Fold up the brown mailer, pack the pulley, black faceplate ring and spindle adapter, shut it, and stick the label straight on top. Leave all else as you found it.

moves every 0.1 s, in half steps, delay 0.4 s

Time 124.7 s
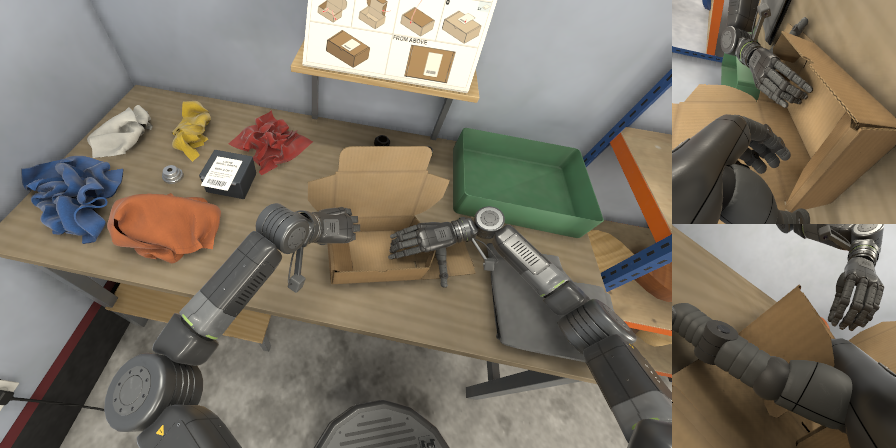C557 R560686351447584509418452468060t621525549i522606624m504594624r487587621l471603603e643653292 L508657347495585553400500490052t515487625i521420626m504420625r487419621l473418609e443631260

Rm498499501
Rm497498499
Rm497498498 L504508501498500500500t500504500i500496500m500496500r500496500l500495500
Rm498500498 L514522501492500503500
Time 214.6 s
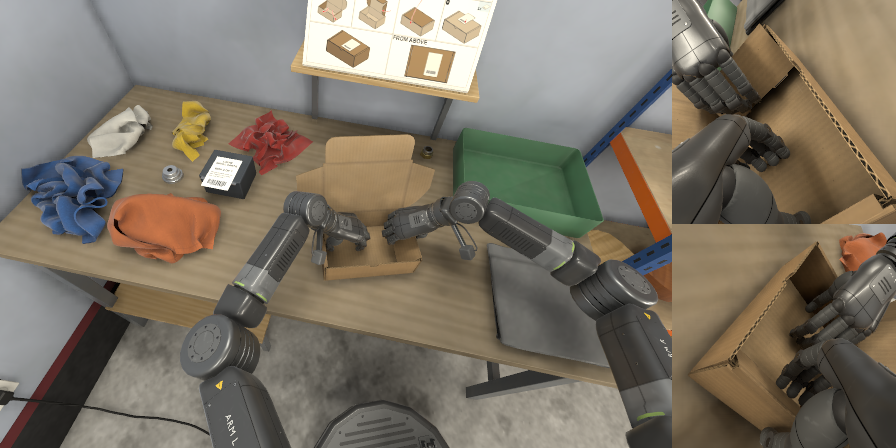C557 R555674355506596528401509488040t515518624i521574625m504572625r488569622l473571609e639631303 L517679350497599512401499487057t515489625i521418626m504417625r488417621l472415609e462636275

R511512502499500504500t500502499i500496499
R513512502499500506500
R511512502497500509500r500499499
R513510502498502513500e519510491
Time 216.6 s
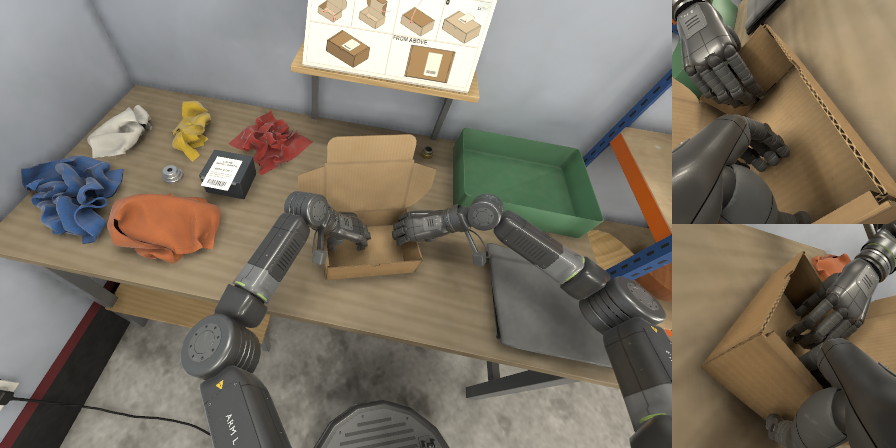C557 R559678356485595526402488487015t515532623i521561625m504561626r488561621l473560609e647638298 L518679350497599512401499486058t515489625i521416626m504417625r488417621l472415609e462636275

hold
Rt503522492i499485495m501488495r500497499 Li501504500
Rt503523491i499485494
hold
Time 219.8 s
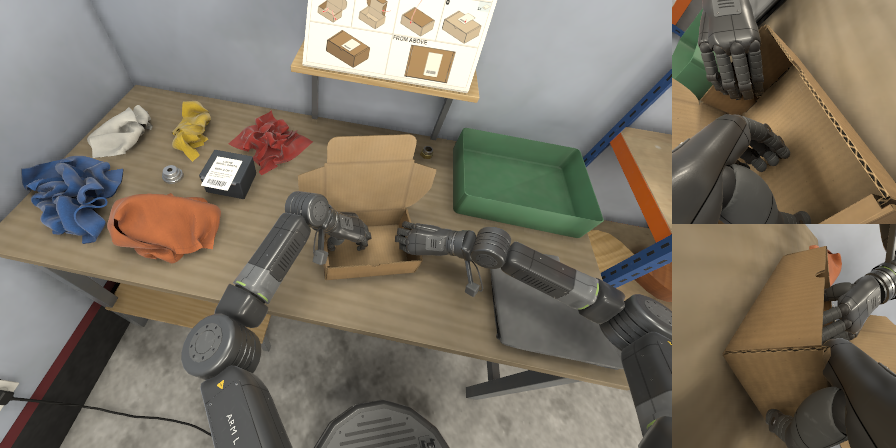C557 R560678356484576563401489488006t518535623i520556624m505557625r487558621l472559609e657642290 L518679351497599512401499486057t515489625i521417626m504417625r488417621l472415609e463636275

hold
R504516497513500502500t500519493i499492497m500491495l500497499
R504518497516500501500t499514495i499495498m500492496
R504522497518500501500t498511497i499497499m500493497 Li501507501
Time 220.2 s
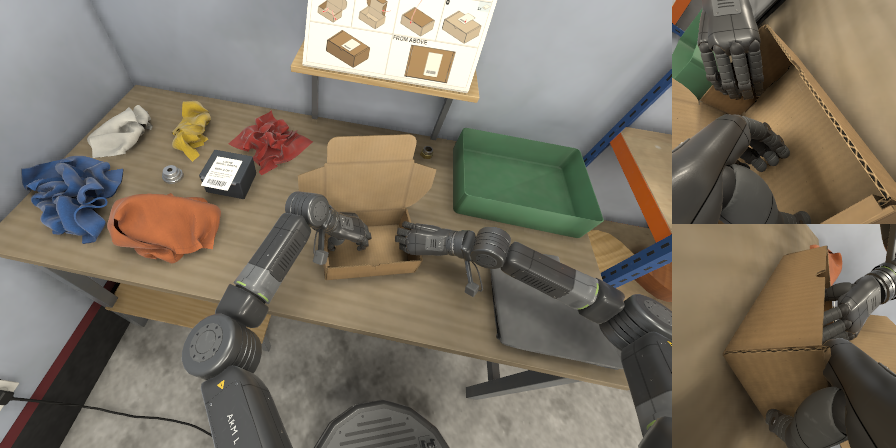C557 R560678356484576563401489488005t518535623i521555624m505556625r487558621l472559609e657642291 L518679351497599512401499486057t515489625i521417625m504417625r488417621l472415609e463636275

R504526497518500501500t499510496i500495498m500496498r500499500l500499500
R504528497518500501500t499509497i500497499m500497499
R504532497516500497500t499508497
R504534497513500496500t498507498i500498499m500498499
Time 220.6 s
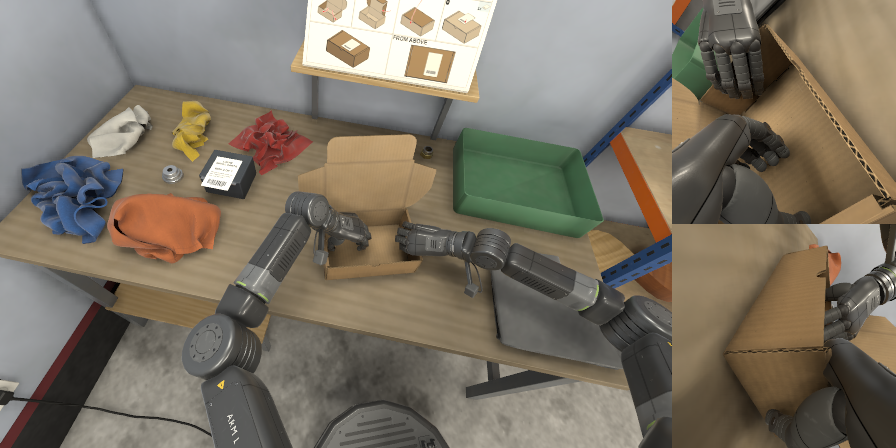C557 R560678356484575564401489489005t518535623i521554624m505556625r487558621l472559609e657643290 L518679351497599512401499486057t515489625i521417625m504417625r488417621l472415609e463636275

R504536497513498494500
R504536499t499506499i500498500
R504538499511498494500i500499500
Rt499507498i499497499m500496499
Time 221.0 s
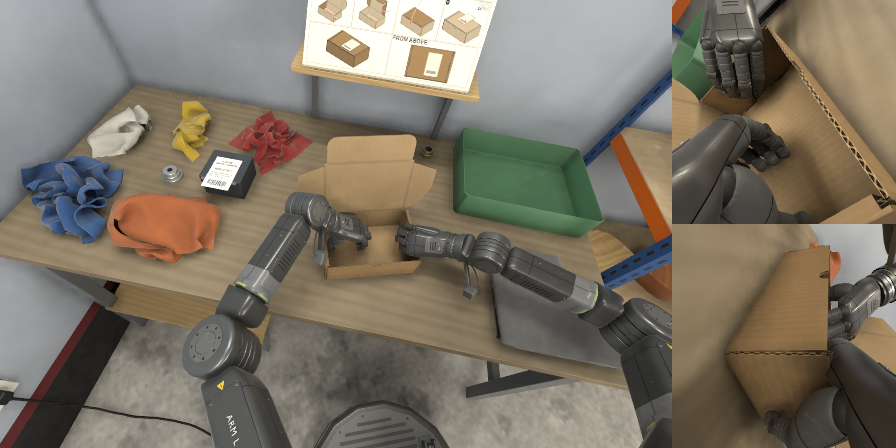C557 R559677356485573567401490489006t518534623i521554624m504555625r487557621l473558609e657644290 L518679350497599513401499486057t515489625i521417626m504417625r488417621l472415609e463636275

R506538499 Li501507500
hold
hold
hold
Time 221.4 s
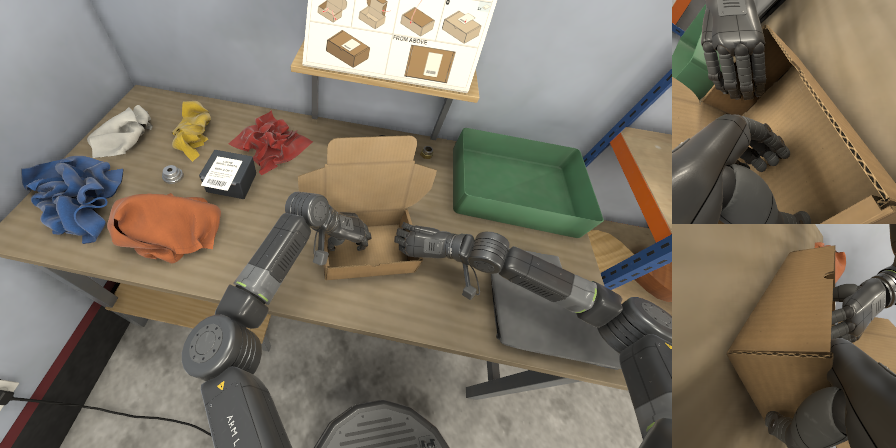C557 R559678356486573567401492489007t517533623i521554624m504555625r487557621l472558609e656643290 L518679350497599513401499486057t515489625i521417626m504417625r488417621l472415609e463636275

hold
hold
hold
R504530499t500503500i500499500m500498500 Li501507499
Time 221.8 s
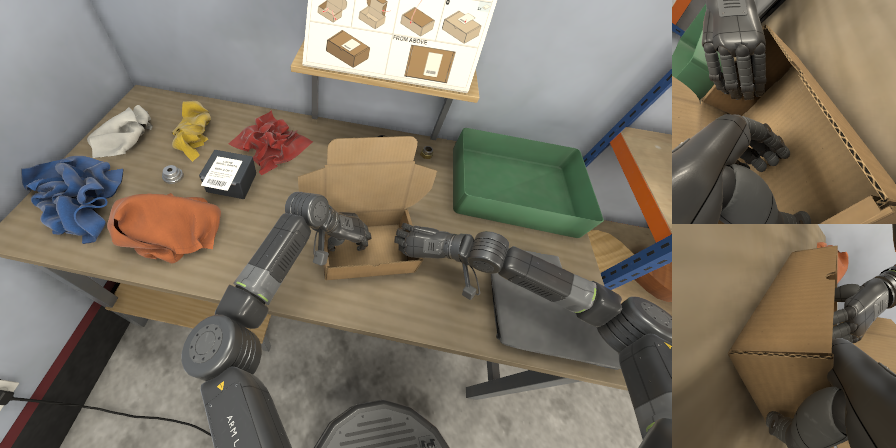C557 R559678356487573567401493488006t516534623i520554624m504555625r487557621l472558609e656643290 L518679350497599513401499486057t515489625i521417626m504417625r488417621l472415609e463636275

R504526499508500499500t500499500i500501500m500501500
R502520500r500501500l500501500
R502514500506500501500t500498500i500502500m500502500r500502500l500502500
R502508500t500498500i500502500m500502500r500503500l500503500
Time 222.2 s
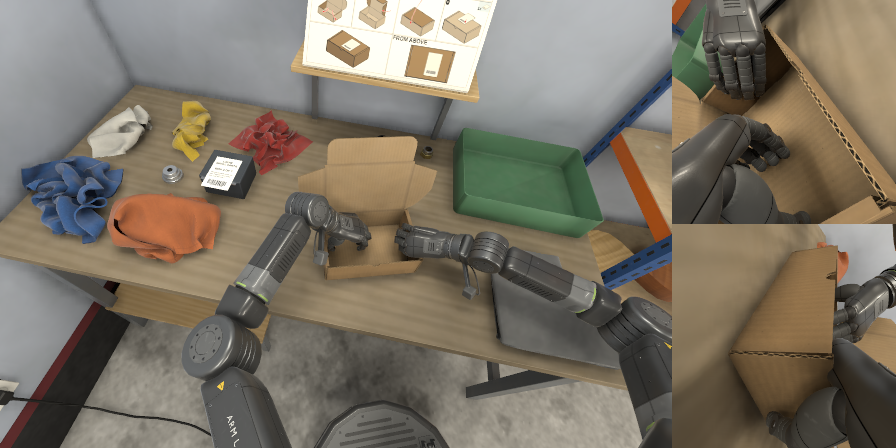C557 R559678356487573567401493488006t516534623i520554624m504555625r487557621l472558609e656643290 L518679350497599513401499486057t515489625i521417626m504417625r488417621l472415609e463636275

R502502500504498501500t500497500i500504500m500504500r500504500l500504500
R500498498t500490500i500512500m500511499r500509500l499512500 Li501507501
R500492498502500500500t500485501i500517501m500517500r500514500l500512501
R500476498t499486501i500517501m500513500l499516500
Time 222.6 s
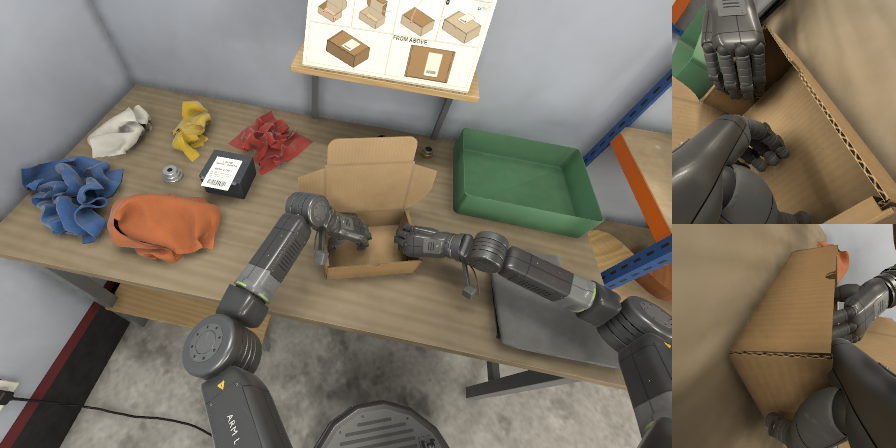C557 R559678356488573567401494489009t516532623i520555624m504556626r487557621l472558609e656644290 L518679351497599513401499486057t515489625i521418625m504417625r488417621l472415609e463636275

R498460498500500500500t499492501m500511500r500511500l500511500 Li500507500
R498450498496498499500i501505500r500507500
R498446500491498496500l501503500
R501434504484500493500
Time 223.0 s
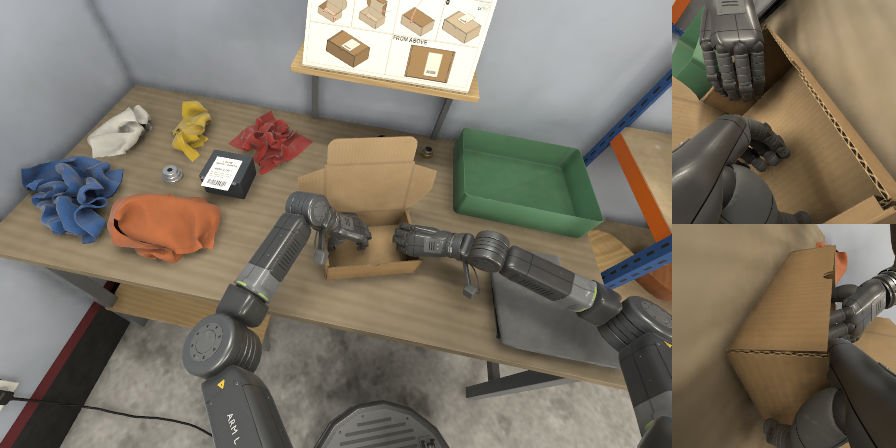C557 R560677356487573567401493489028t516523624i520566625m504567625r487567621l472569609e657643290 L518679351497599512401499486057t515489625i521418625m504417625r488417621l472415609e463636275

R499422506478500492500
R499414506474498490500
R498420502474498490500
R500446500482498493500 Li500506500
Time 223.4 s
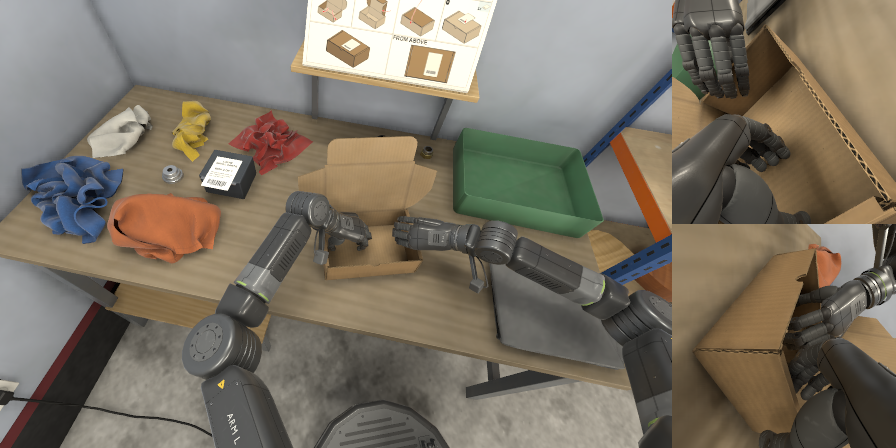C557 R560670356488574566401494488047t515515625i521577625m504577625r487577621l472580609e656639292 L518679351497599512401499487057t515489625i521418626m504417625r488417621l472415609e463636275

hold
R500498500
hold
Li501506500
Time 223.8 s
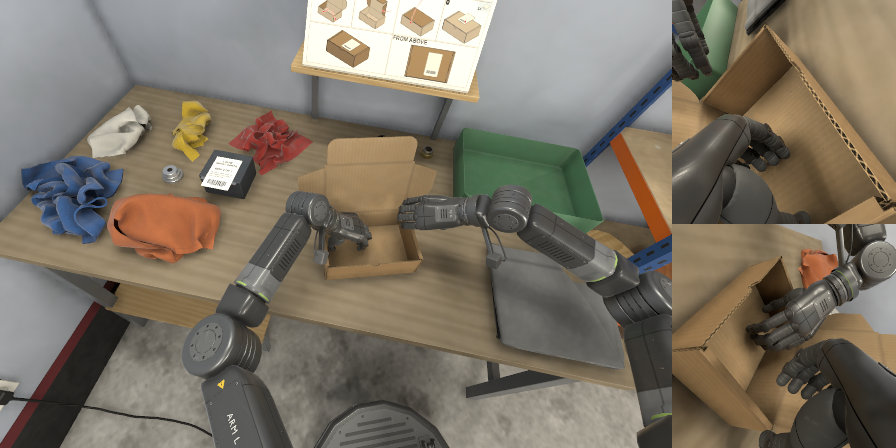C557 R560653357492585552401499488047t515515625i521577625m504577625r487578621l473581609e652628298 L518679351497599512401499487057t515489625i521418625m504417625r488417621l472415609e463636275

R498500498
hold
R496502499
hold
R498500498 Li500505500
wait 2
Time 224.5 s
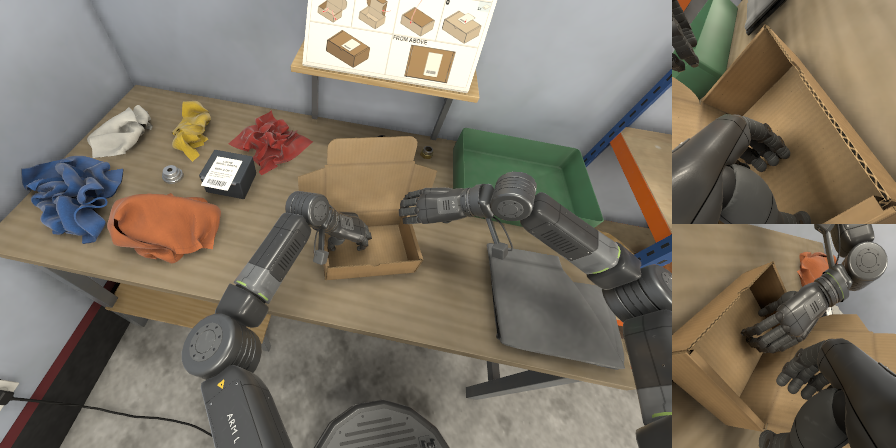C557 R560650357493587549401499488047t515515625i521577625m504577625r487578621l473581609e650627299 L518679351497599512401499487057t515489625i521418625m504417625r488417621l472415609e463636275

R540488497t500495500i500506500m500505500r500505500l500505500e532490484 L481512495499504506500
R583478497500502500500t500490500i500511500m500511500r500511500l500508500e561484469 L471510495499506506500
R612474492500508500500t500485500i500516500m500516500r500515500l500514497 L462510495499508506500i501507500
R611480482498516500500t500484500i500515500m500516500r500514500l500513496 L464510492499508504500i501508500
R605486473498526502500r500510500 L452508492499510504500t500499500i501504500
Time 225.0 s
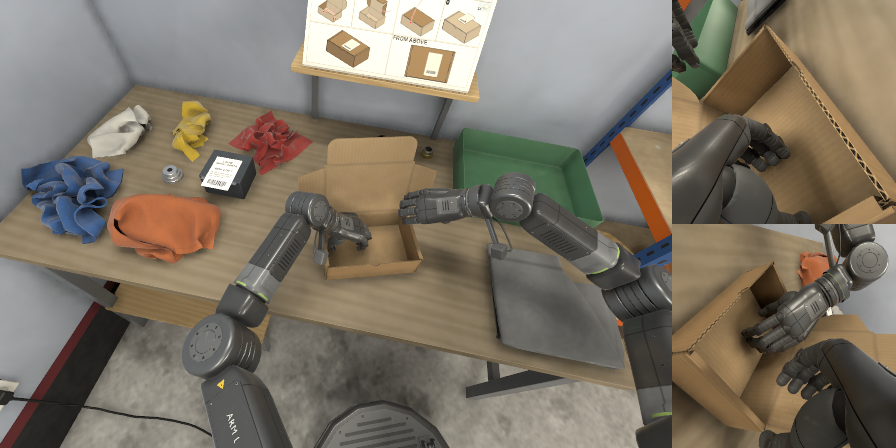C557 R560651356493587549401499488047t515515625i521577625m504577625r487578621l473581609e650627299 L518679350497599512401499487057t515489625i521418625m504417625r488417621l472415609e463636275

R598490466496534503500 L444508492499512504500t500494500i500503500m500502500
R591496461496538503500 L435508491499514504500t500490499i500504500m500503500
R585496462496538503500 L433508492499516504500t500493499
R581498463496540503500 L432508492499516504500t500498500m500501500
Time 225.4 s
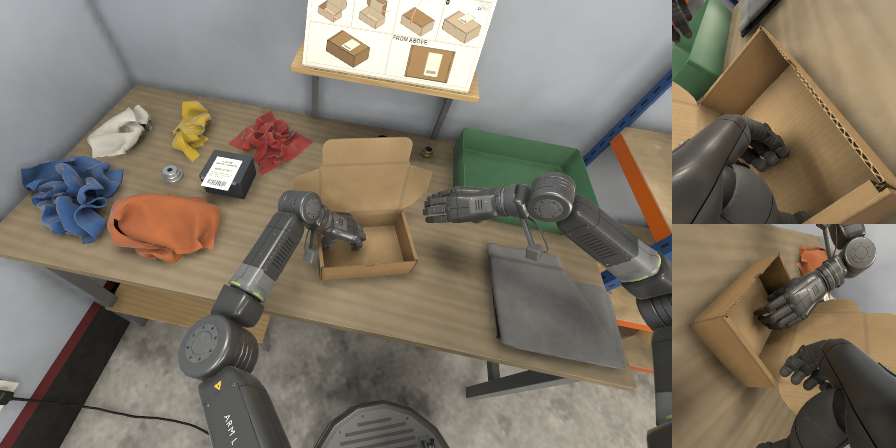C557 R579647355496587550400499493077t515501625i521593625m504593625r487593622l473593608e664624291 L514679350497599513400498491057t515489625i521417625m504417625r488417621l472415609e461636275

R579498463495540505500 L433508492500516502500t500503500i500503500m500499500e489486498
R578498462495540505500 L433508492500516502500t500505500
R578498462496538503500 L432508492499516504500t500505500i501502500
R578498462496538503500 L433508492499516504500i501501500
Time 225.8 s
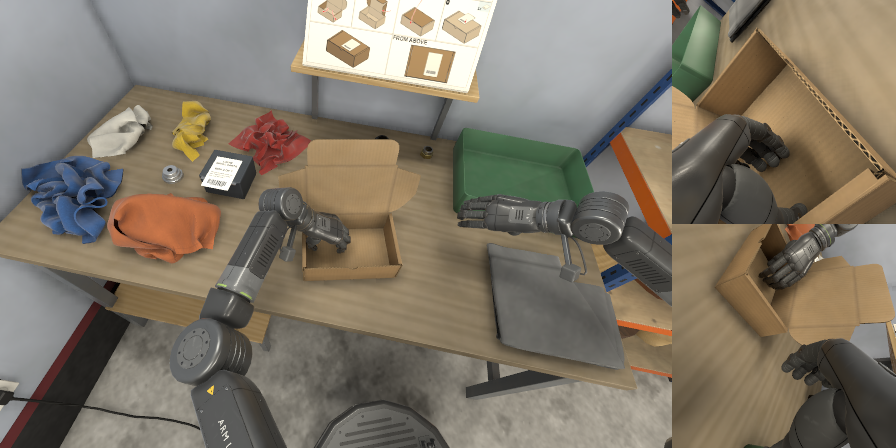C557 R598646348506588548402497517087t515495625i521597625m504598625r487598622l473598606e679622277 L503679349498599513400498501048t515481624i521417625m504420625r488417621l472415609e459635273

R581498463496540503500 L438504493498516502500t500503500
R579498463496540503500 L462486493500510502500t500503500m500499500
R579498463494540503500 L487462494i501500500
R580498461495538505500 L503436495500502502500
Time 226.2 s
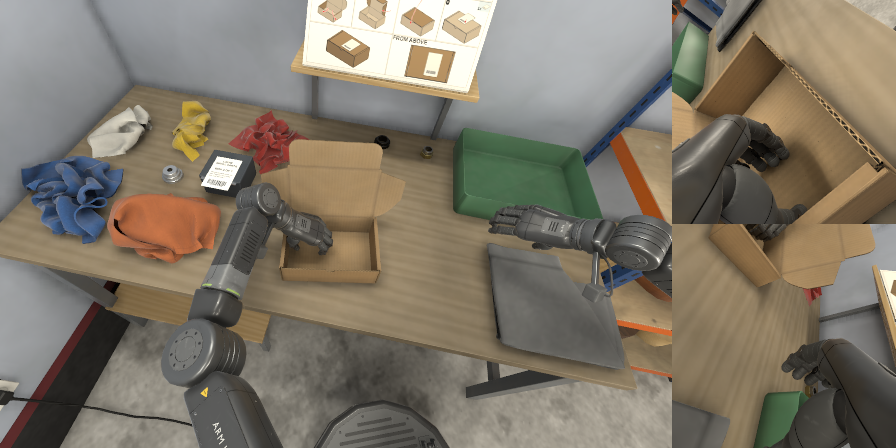C557 R615646341515589542410495543087t515495625i521597625m504598625r487598622l473598606e688618263 L491679348499599513401498511050t515484624i520418625m504419625r488417621l472415609e457633273

R582496461497538505500 L505420495t500502500i500499500
R583498463496540503500 L503406495500498500500
R575498466496538503500e505480440 L497400492502494500500e486454499
R549498477496524501500 L483408483502482500500
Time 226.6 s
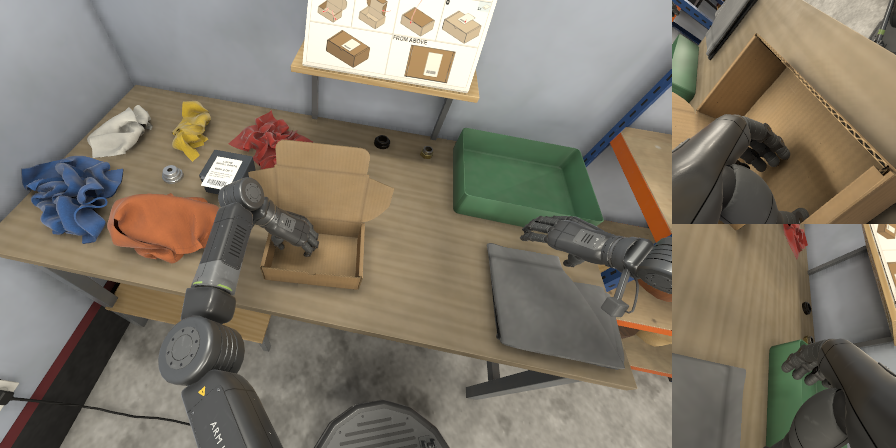C557 R629646335523591536423494564087t515495625i521597625m504598625r487598622l473598606e694612248 L484678347499599513402497518053t515486624i521419625m504418625r488417621l472415609e456630273

L468424471504470501500
L459448463504462499500
R496498499500500500500 L456466461506458499500
L458478461506458499500
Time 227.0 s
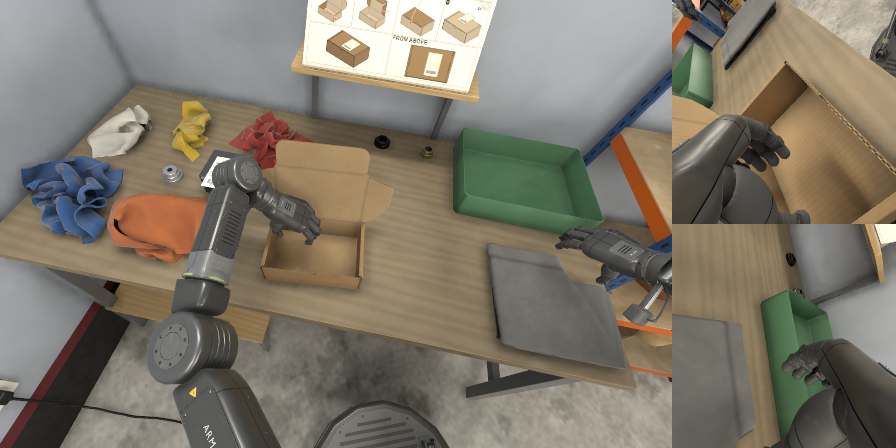C557 R648646326529592525446494584087t515495625i521597625m504598625r487598622l473598606e696606233 L484659346499599513402497517056t515488624i521418625m504418625r488417621l472415609e455623273

L460482460506458499500
L460486460504458499500
L459490463504460499500
L459492463506460499500
